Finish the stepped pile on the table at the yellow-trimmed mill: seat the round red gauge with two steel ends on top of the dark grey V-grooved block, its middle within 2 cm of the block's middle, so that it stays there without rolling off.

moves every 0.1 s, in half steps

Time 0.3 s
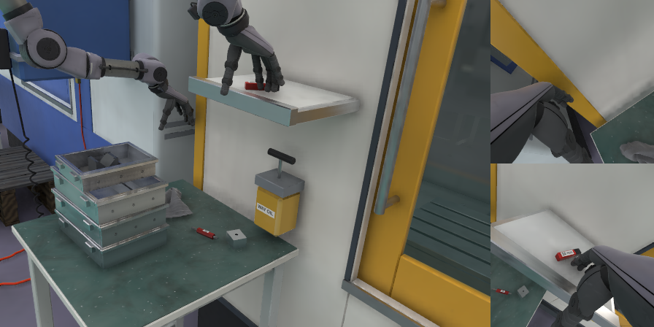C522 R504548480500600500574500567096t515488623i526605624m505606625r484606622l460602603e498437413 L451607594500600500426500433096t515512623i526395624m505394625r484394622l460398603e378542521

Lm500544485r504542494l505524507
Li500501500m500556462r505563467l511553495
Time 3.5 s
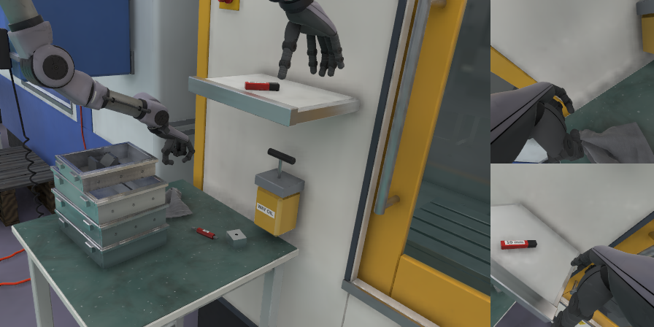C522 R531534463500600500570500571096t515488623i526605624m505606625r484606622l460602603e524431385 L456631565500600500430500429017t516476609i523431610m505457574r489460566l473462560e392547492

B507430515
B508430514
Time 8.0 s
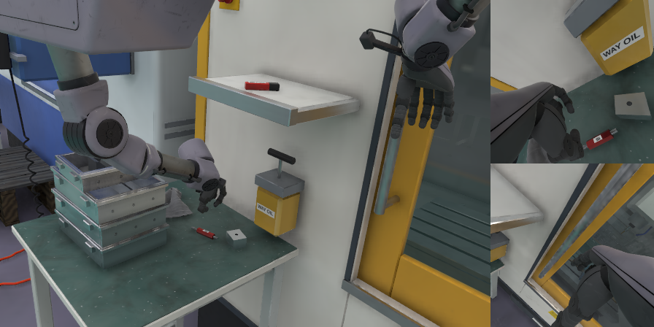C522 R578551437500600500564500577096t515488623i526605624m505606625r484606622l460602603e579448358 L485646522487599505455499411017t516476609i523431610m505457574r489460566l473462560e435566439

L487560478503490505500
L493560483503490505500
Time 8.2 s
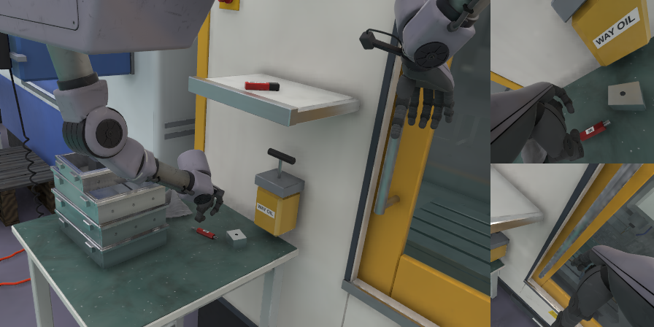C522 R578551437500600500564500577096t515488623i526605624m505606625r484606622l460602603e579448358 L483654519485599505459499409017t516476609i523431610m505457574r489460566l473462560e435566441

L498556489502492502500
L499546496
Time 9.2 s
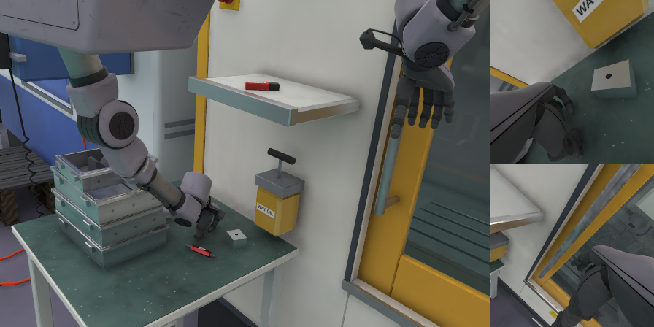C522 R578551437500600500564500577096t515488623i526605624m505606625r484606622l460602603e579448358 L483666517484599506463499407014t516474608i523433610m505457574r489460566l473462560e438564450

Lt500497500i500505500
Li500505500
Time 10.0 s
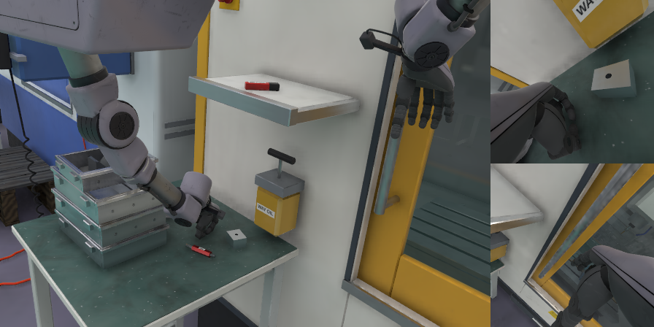C522 R578551437500600500564500577096t515488623i526605624m505606625r484606622l460602603e579448358 L483666517484599506463499407000t516466609i521446610m505457574r489460566l473462560e438564450

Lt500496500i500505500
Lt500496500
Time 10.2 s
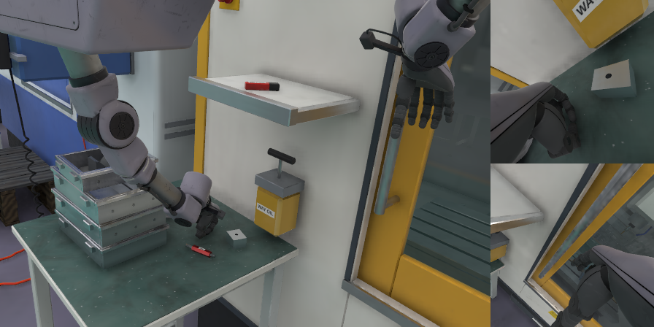C522 R578551437500600500564500577096t515488623i526605624m505606625r484606622l460602603e579448358 L483666517484599506463499407000t516464609i521449610m505457574r489460566l473462560e438564450

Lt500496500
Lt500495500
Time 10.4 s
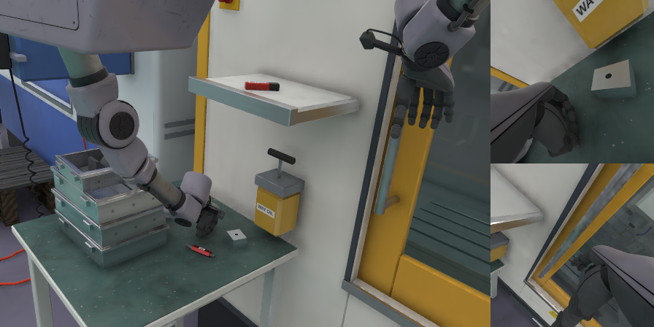C522 R578551437500600500564500577096t515488623i526605624m505606625r484606622l460602603e579448358 L483666517484599506463499407000t516462609i521450610m505457574r489460566l473462560e438564450

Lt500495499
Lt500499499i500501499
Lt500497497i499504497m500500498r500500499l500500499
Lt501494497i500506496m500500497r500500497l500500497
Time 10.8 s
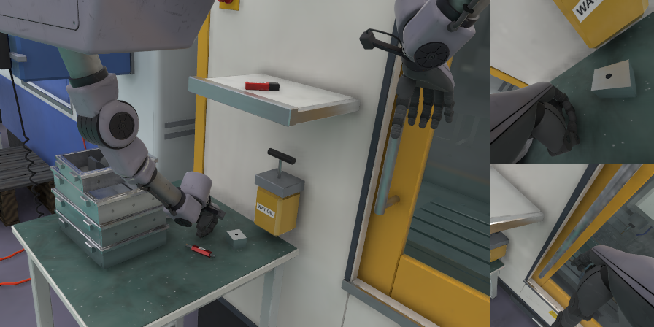C522 R578551437500600500564500577096t515488623i526605624m505606625r484606622l460602603e579448358 L483666517484599506463499407000t515461609i521450610m505457574r489460566l473462559e438564450

L500498500t501494497
L500490500t501499499i500499499r500500499l500500499
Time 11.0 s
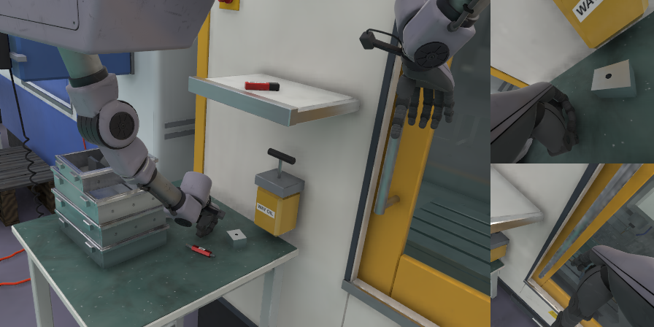C522 R578551437500600500564500577096t515488623i526605624m505606625r484606622l460602603e579448358 L483665517484599506463499407000t515460608i521451609m505457572r489460564l473462557e438564450

L500478500t500509500i501489500m500500501r500500501l500500502
L500466498t500515502i502482501m500500503r500500503
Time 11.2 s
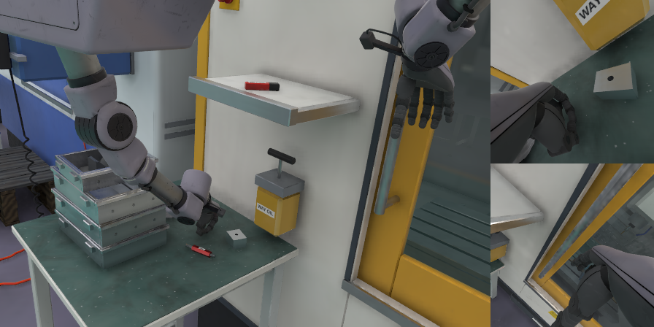C522 R578551437500600500564500577096t515488623i526605624m505606625r484606622l460602603e579448358 L483663517484599506463499407000t516461608i521448609m505457572r489460564l473462558e437565448

L500460498t500515502i502483501l500500502
L500464498
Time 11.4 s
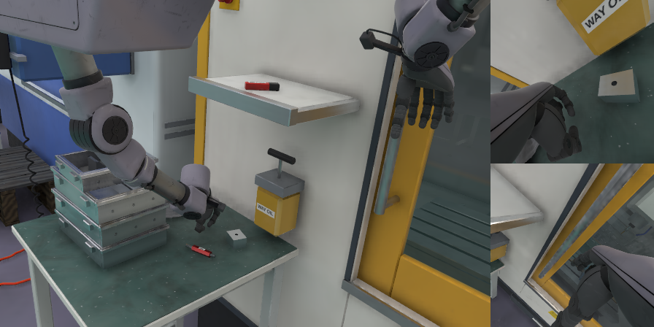C522 R578551437500600500564500577096t515488623i526605624m505606625r484606622l460602603e579448358 L483659517484599505463499407011t515472609i523435610m505457574r489460566l473462559e436565443

L500474500t500504499
L500486500
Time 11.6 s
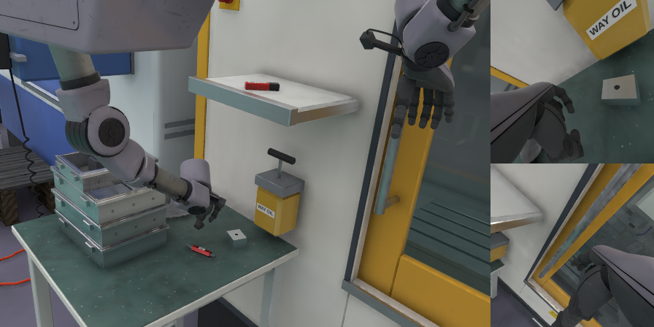C522 R578551437500600500564500577096t515488623i526605624m505606625r484606622l460602603e579448358 L483656517484599506463499407017t515476609i523431610m505457574r489460566l473462559e435566441

hold
L500500500
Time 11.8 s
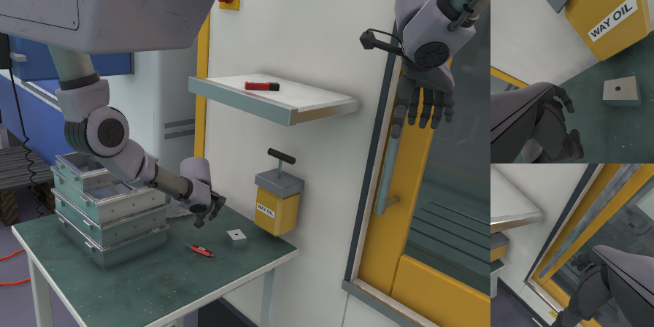C522 R578551437500600500564500577096t515488623i526605624m505606625r484606622l460602603e579448358 L483656517484599505463499407017t515476608i523431610m505457574r489460566l473462559e435566441

hold
hold
hold
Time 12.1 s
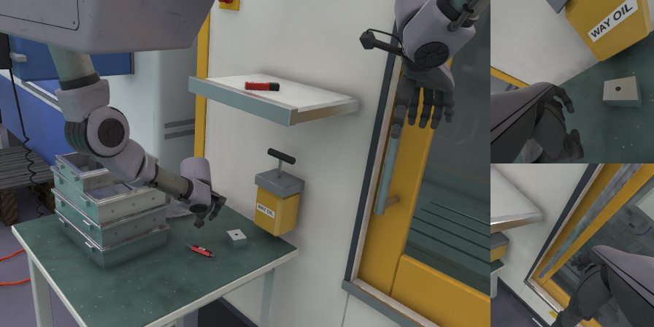C522 R578551437500600500564500577096t515488623i526605624m505606625r484606622l460602603e579448358 L483656517484599506463499407017t515476608i523431610m505457574r489460566l473462559e435566441

B496500497
B483500488
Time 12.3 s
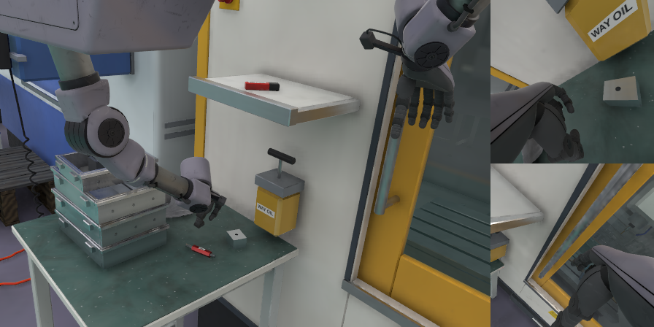C522 R578551436500600500564500577096t515488623i526605624m505606625r484606622l460602603e579448358 L483655517484599506463499407017t515476608i523431610m505457574r489460566l473462559e435566440

B467499477
B455498468
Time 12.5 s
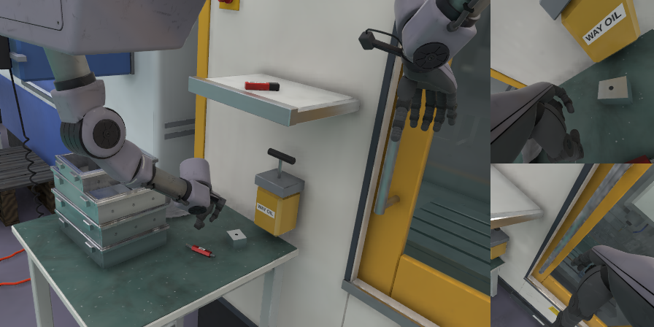C522 R576551428500600500566500575096t515488623i526605624m505606625r484606622l460602603e574448350 L483655512484599506460499408017t515476608i523431610m505457574r489460566l473462559e433566436

B452498466
B458499471
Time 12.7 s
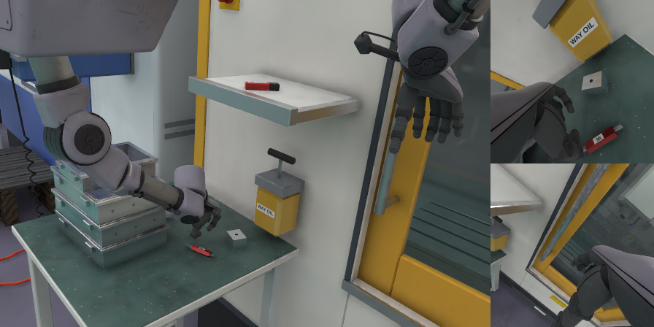C522 R572551416500600500569500573096t515488623i526605624m505606625r484606622l460602603e566448335 L482656503484599506456499410017t515476608i523431610m505457574r489460566l473462559e429566429

B473499481
hold
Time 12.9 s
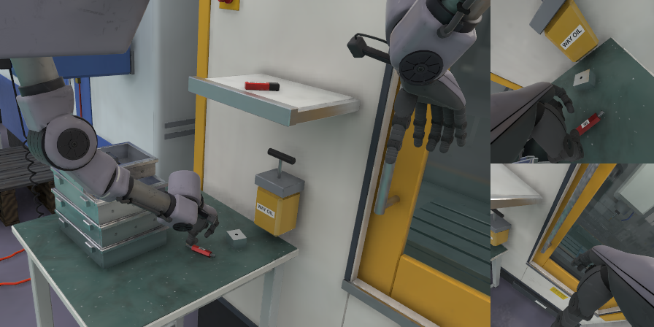C522 R567552405500600500572500570096t515488623i526605624m505606625r484606622l460602603e559448326 L481656495484598507453499412017t515476608i523431610m505457574r489460566l473462559e426566424

hold
hold
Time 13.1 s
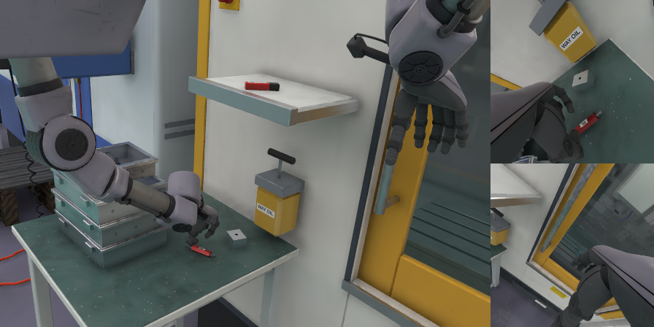C522 R567551403500600500572500569096t515488623i526605624m505606625r484606622l460602603e559448325 L481656494485599507452499412017t515476608i523431610m505457574r489460566l473462559e425566424

hold
hold
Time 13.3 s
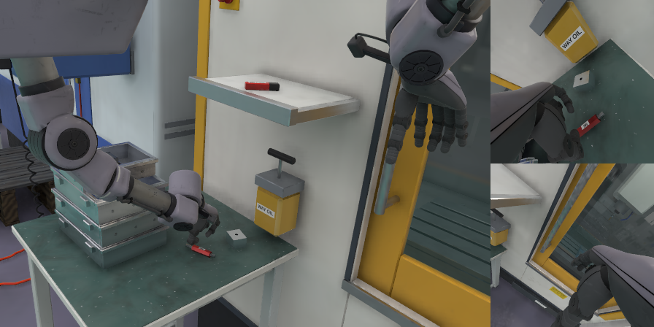C522 R567551404500600500572500569096t515488623i526605624m505606625r484606622l460602603e559448326 L481656495485599507452499412017t515476608i523431610m505457574r489460566l473462559e426566424

hold
L500502500500496498500
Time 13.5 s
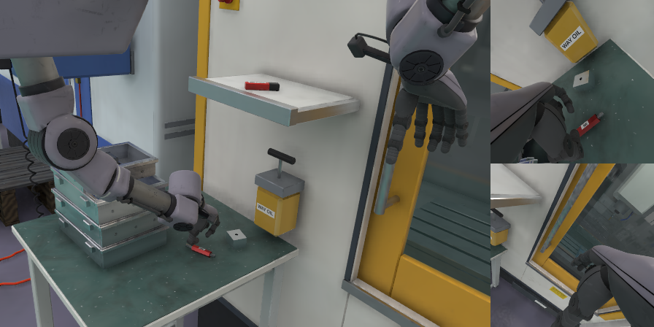C522 R567551404500600500572500569096t515488623i526605624m505606625r484606622l460602603e559448326 L482656495485599507452499412017t515476608i523431610m505457574r489460566l473462559e426566424

L500508498499492496500
L500514498497486491500
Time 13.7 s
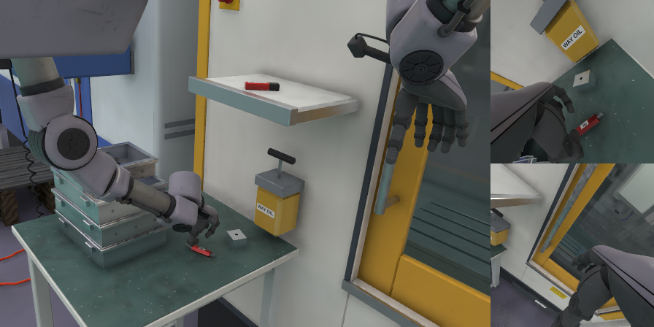C522 R567551404500600500572500569096t515488623i526605624m505606625r484606622l460602603e559448326 L482656494486599507455499411017t515476608i523431610m505457574r489460566l473462559e426566425

L500516500498482489500
L498518500498480489500
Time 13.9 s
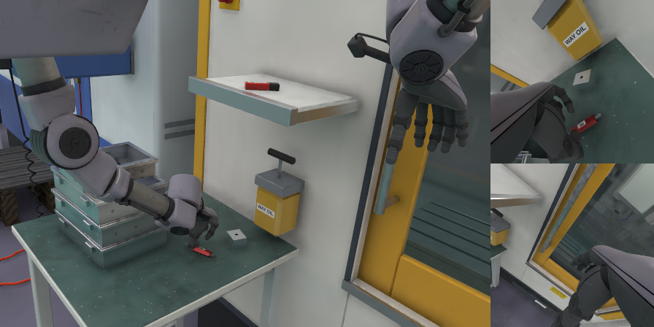C522 R567551404500600500572500569096t515488623i526605624m505606625r484606622l460602603e559448326 L482658494488599505459500409017t515476608i523431610m505457574r489460566l473462559e426566426

L498520500498480489500
L500522502497486491500
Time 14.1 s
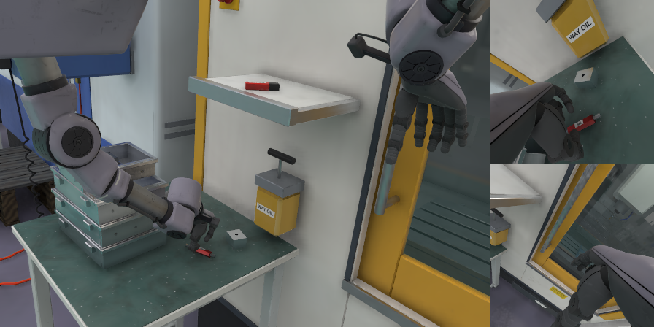C522 R567551404500600500572500569096t515488623i526605624m505606625r484606622l460602603e559448326 L482660494492600504466501406017t515476608i523431610m505457574r489460566l473462559e427565427

L500522502499492494500
L500522502
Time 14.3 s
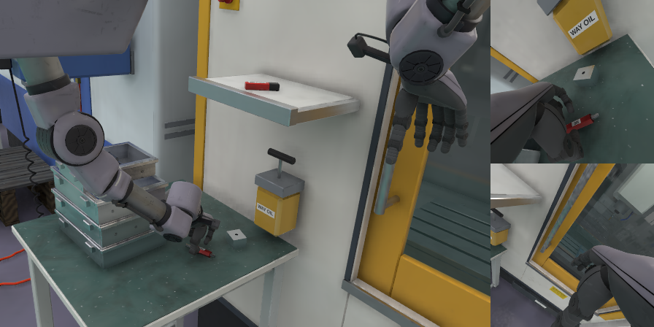C522 R567551404500600500572500569096t515488623i526605624m505606625r484606622l460602603e559448326 L482663494495600503471501404017t515476608i523431610m505457574r489460566l473462559e427565430

L500520498
L500512498
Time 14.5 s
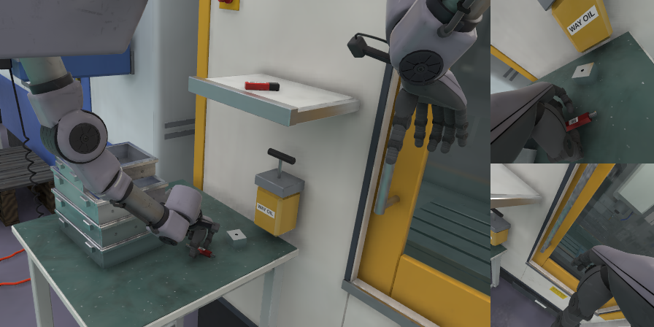C522 R567551404500600500572500569096t515488623i526605624m505606625r484606622l460602603e559448326 L482665494495600503471501404017t515476608i523431610m505457574r489460566l473462559e428565432

L500504500
hold
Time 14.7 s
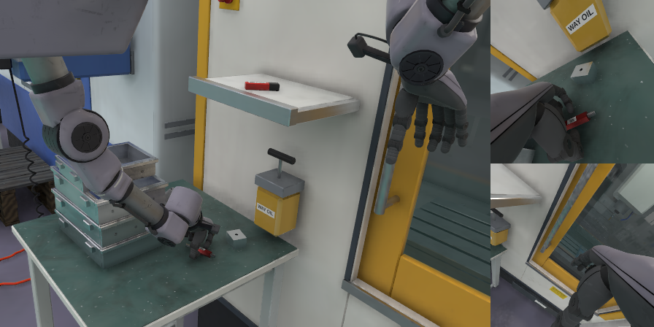C522 R567551404500600500572500569096t515488623i526605624m505606625r484606622l460602603e559448326 L482665494495600503471501404017t515476608i523431610m505457574r489460566l473462559e429565432

Lt500498500i500502500
Lt500495500i500505500
hold
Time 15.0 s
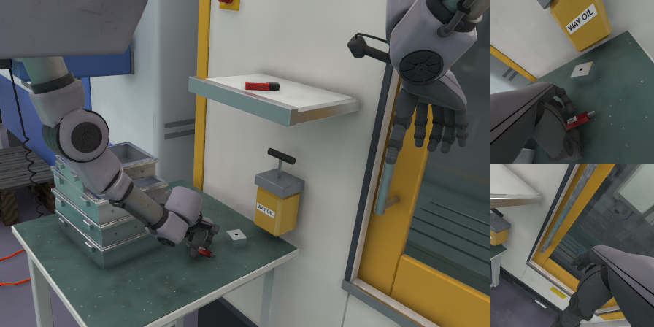C522 R567551404500600500572500569096t515488623i526605624m505606625r484606622l460602603e559448326 L482665494495600503471501404015t515474608i523433610m505457574r489460566l473462559e428565432

Li500505500
Li500505500
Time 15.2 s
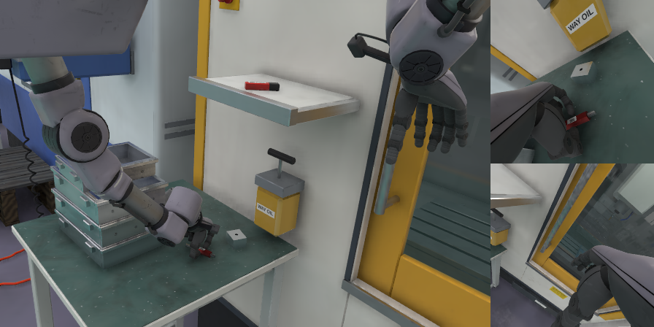C522 R567551404500600500572500569096t515488623i526605624m505606625r484606622l460602603e559448326 L482665494495600503471501404011t515472608i522435610m505457574r489460566l473462559e428565432

Lt500499500i500505500
Lt500498500i500505500
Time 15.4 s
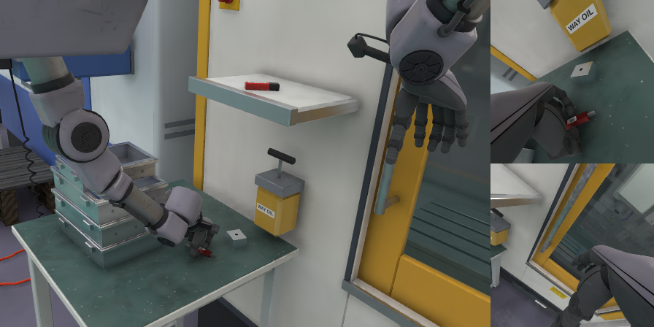C522 R567551404500600500572500569096t515488623i526605624m505606625r484606622l460602603e559448326 L482665494495600503471501404008t516471608i522439610m505457574r489460566l473462559e428565432

Lt500497500i500505500
Lt500496500i500505500
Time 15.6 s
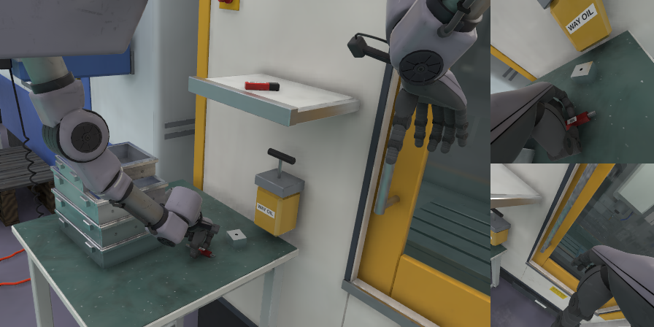C522 R567551404500600500572500569096t515488623i526605624m505606625r484606622l460602603e559448326 L482665494495600503471501404006t516470609i522441610m505457574r489460566l473462559e428565432

Lt500500499i500501499
Lt501497498i500503497m500500498r500500498l500500499
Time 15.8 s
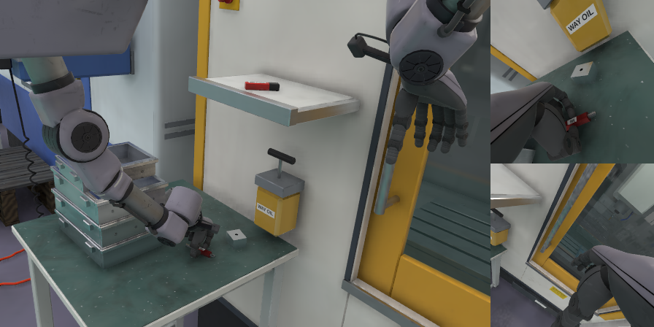C522 R567551404500600500572500569096t515488623i526605624m505606625r484606622l460602603e559448326 L482665494495600503471501404005t515470609i522443610m505457574r489460566l473462559e428565432

Lt501495497i500505496m500500497r500500497l500500497
Lt501496498i500503498m500500497
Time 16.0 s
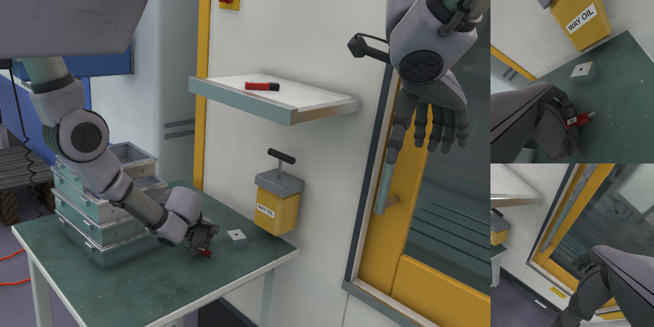C522 R567551404500600500572500569096t515488623i526605624m505606625r484606622l460602603e559448326 L482665494495600503471501404005t515469608i522443609m505456573r489460565l473462558e428565432

Lt501496499i500504499m500500497r500500497
Lm500500497r500500497l500500498
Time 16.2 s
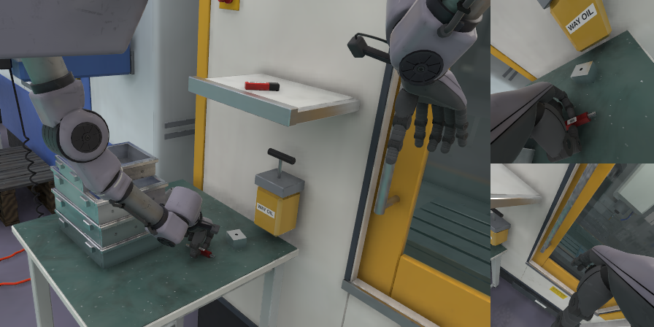C522 R567551404500600500572500569096t515488623i526605624m505606625r484606622l460602603e559448326 L482665494495600503471501404005t515469608i522443609m505457571r489460563l473462557e428565432

Lm500500497l500500498
Lt501495499m500500497r500499498
